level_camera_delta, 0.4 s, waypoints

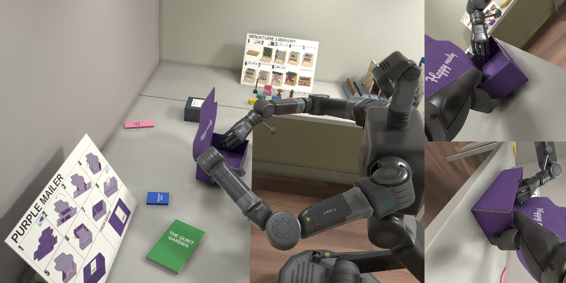R 137 850 1250, -65 74 18, -28 0 -96, 5, tips 16 44 124, 21 63 124, 4 64 124, -13 64 121, -27 66 109. L 81 847 1019, -8 98 17, -26 14 -96, 18, tips 14 -38 123, 20 -71 125, 4 -71 125, -13 -70 122, -28 -70 109. Base. Camera 1658, 5 56 83, 100 -9 0

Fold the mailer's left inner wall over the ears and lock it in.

R500504499501499500495t502516493i500492498m500498499r501498499l500500500 L500498500503500496485t503477490i499510497m499505498r501506499l500500500 B500500500
